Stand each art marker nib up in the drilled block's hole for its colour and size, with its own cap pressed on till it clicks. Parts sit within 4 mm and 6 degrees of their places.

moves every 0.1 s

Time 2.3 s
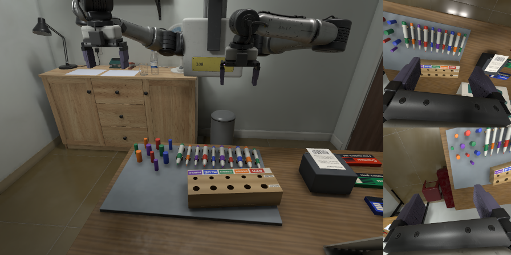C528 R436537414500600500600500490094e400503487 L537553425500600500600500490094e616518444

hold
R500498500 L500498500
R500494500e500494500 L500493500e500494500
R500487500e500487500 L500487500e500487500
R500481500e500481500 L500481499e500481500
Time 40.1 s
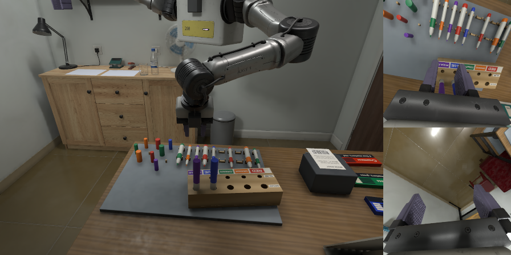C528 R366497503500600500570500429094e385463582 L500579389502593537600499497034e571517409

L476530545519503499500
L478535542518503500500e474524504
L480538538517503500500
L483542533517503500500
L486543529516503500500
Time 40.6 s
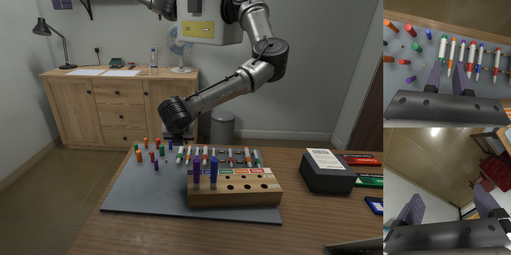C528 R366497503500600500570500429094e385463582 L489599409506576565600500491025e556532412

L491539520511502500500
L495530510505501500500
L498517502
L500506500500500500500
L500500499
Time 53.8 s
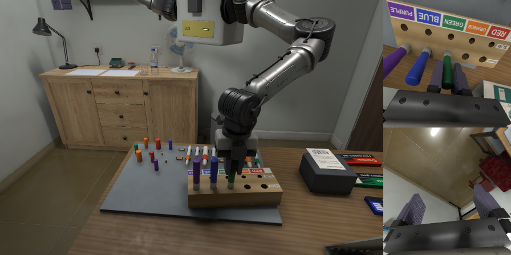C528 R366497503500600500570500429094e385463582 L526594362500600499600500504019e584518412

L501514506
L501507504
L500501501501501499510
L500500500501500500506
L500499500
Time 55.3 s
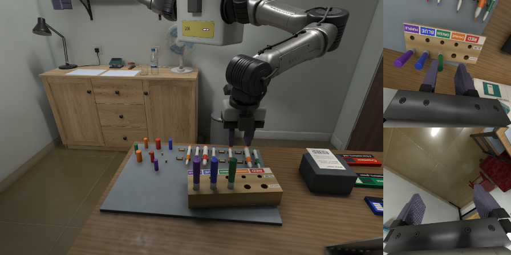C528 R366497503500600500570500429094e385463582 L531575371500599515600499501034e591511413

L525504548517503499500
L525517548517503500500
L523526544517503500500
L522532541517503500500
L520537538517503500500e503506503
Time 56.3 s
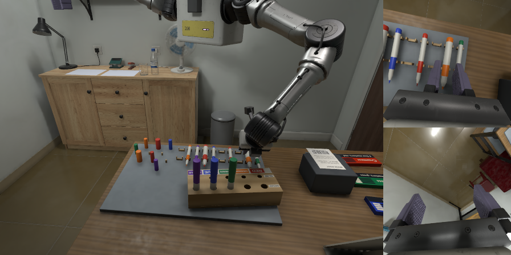C528 R366497504500600500570500429094e385463582 L550608407506577564600500490025e597520418

L502516502501500500500
hold
hold
hold
hold
L499506500
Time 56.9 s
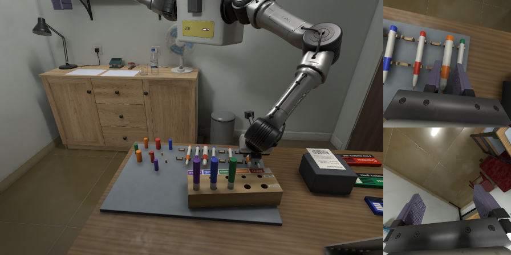C528 R366497503500600500570500429094e385463582 L550610407506576564600500490025e595523418

L499512500499500500500
L499513500
L500511500
L501508500
L501505500500500500489
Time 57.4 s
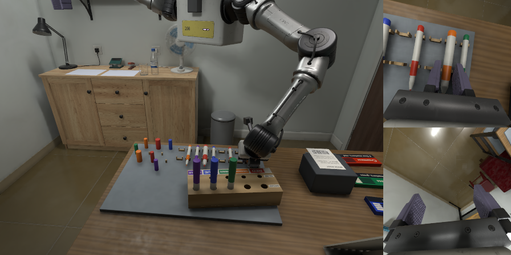C528 R366497503500600500570500429094e385463582 L550616407506577564600500490025e593526418

L500503500
hold
hold
hold
hold
L500498500
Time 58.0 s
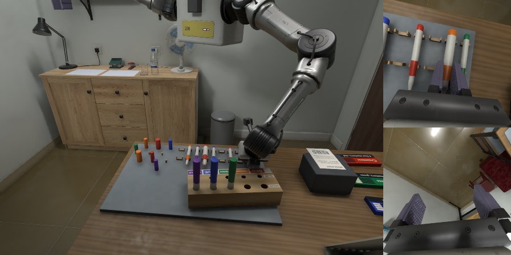C528 R366497503500600500570500429094e385463582 L550616407506577564600500490017e593527418

L500488499497500500500
L499478498494500500500
L499475495489499500500
L499478492484499500500
L498480490481499500500
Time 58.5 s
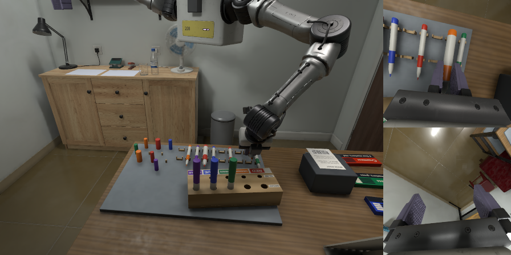C528 R366497503500600500570500429094e385463582 L549606405506588547600498491017e600518419

L497481488480498501500
L496482485480498501500
L495483483481499501500
L495484483481499500500
L495484482480498500500
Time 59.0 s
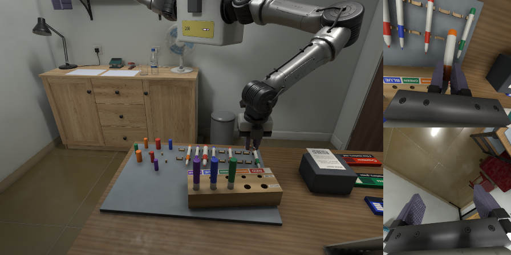C528 R366497503500600500570500429094e385463582 L547597396504599513600497495017e607509422

L495485481480498501500
L494485480480499501500
L494486479480499500500
L494487479480499500500
L494487478480499500500
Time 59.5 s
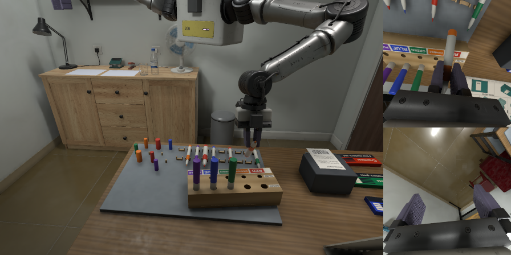C528 R366497503500600500570500429094e385463582 L544589385502597476600497498017e610506423

L494487478480499501500
L494488477480498501500
L494490477481498500500
L493491477481499500500
L493493477480499500500
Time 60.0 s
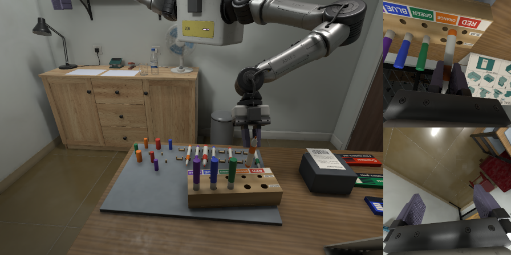C528 R366497503500600500570500429094e385463582 L540583373502582443600499502017e609507422

L494496476480499500500
L494501477481499501500
L495511484486499501500e487512494
L497518491491499500500
L498512495
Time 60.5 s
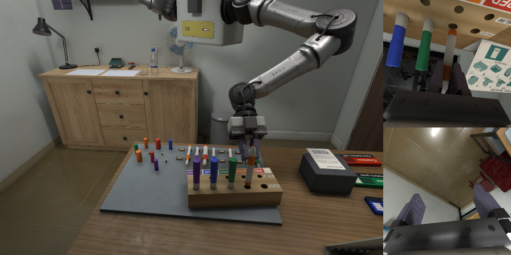C528 R366497503500600500570500429094e385463582 L537587364503565424600500504017e603513420

L500505499
hold
hold
hold
hold
L500502500499500500500
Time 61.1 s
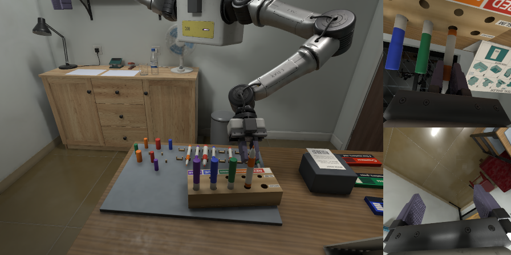C528 R366497503500600500570500429094e385463582 L538588364503565424600500504017e602514420

L499504500
L499509501
L500514501
L500521500
L500526500
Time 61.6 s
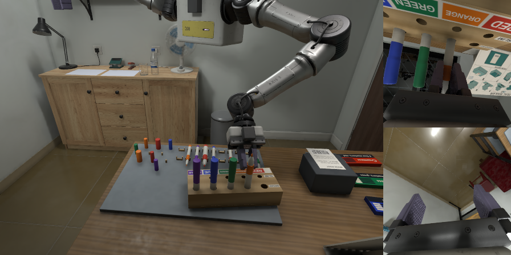C528 R366497503500600500570500429094e385463582 L537595364503564423600500504017e600518419

L500522500
L500514501
L500506500
hold
hold
L500500500500500500510
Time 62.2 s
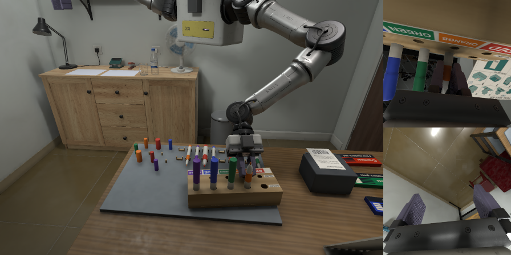C528 R366497503500600500570500429094e385463582 L537601364503564423600500504017e598521419

hold
hold
hold
L500499502
L499494511
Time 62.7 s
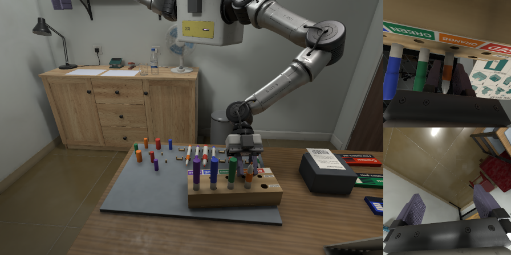C528 R366497503500600500570500429094e385463582 L537600365503564423600500504027e598521419

L495490521501500500500
L479492528506500501500
L464496529510500501500
L453500527513500501500e475510491
L451502526515500500507e469512490
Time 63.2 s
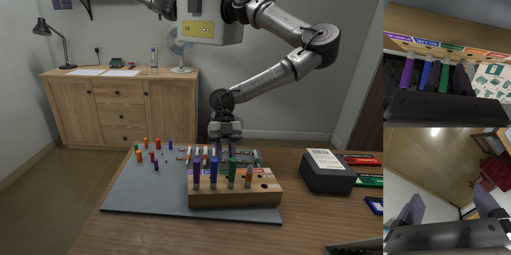C528 R366497503500600500570500429094e385463582 L522598379502575434600501504027e594523417

L451503524515500500500e466512490
L452505523515500501500
L451505522515500501500
L451505522515500501500
L450505521515500501500
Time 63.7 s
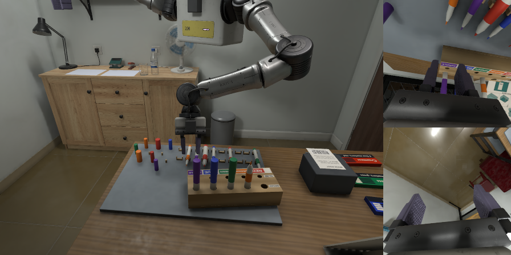C528 R366497503500600500570500429094e385463582 L495600392502591458600500504034e574531414

L451505521515500501500e457511498
L450505521515500501500e456510500
L451506521515501501500e456511503
L451507521515501501500e454511505
L451507521514500501500
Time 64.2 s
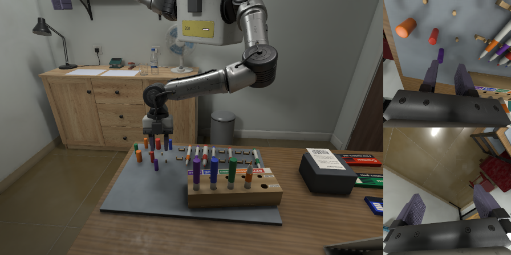C528 R366497503500600500570500429094e385463582 L469604404500599484600500504034e550537415

L451508520514500501500
L454510519513500500500
L466512514508500500500
L478513509
L491510504
